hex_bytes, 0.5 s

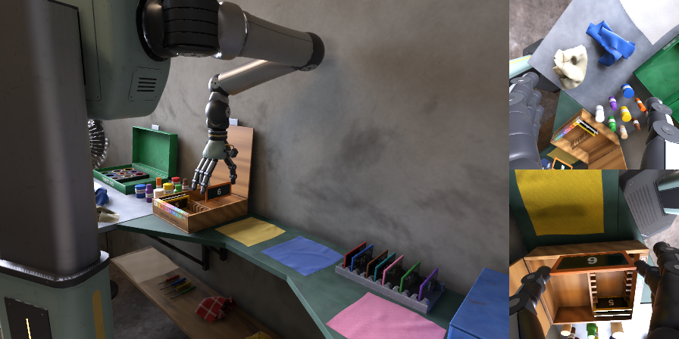R -113 301 1024, 0 100 1, -71 0 -71, 103, tips 0 -63 145, 23 78 145, 0 57 147, -23 78 145. L -601 151 1178, 0 100 -1, 8 1 100, 126, tips 0 76 145, 23 -74 147, 0 -74 147, -23 -74 147. Base. Camera 454, 1 24 97, 100 -2 0

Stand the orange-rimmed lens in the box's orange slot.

28B94F8428008008004D1800800800800800800800800800800800800806801802800800800000800800800800800800800800800800800800800800800
